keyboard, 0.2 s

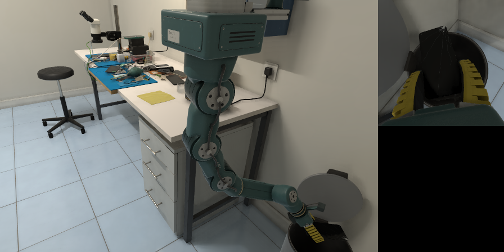R 538 801 609, 67 73 -7, -10 0 -99, 69. Base. Camera 1218, 2 49 87, 100 -3 0

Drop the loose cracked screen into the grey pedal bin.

> d1 f20 s3 i1 j3 x19
